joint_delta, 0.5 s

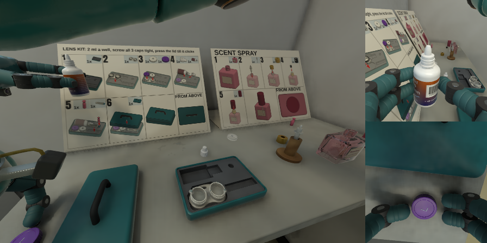R joints 107 6 -91 89 86 -74 -84, 315 159 4, 0 0 -100, -99 -16 0, 35, tips 0 -27 130, 12 25 130, -12 26 131. L joints 107 74 -120 95 -150 -54 -42, 501 131 184, 6 -98 -18, -100 -6 -1, 26, tips 0 22 145, 12 -21 146, -12 -21 146. Torso joints 446. Base. Head -14 26. Camera 194 -23 218, 87 -22 -44, -25 -97 0

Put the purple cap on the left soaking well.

R496498496497496503499501t500500500i500500500m500501500 L500500500500500500500486t500488496i500509497m500511496 E500499
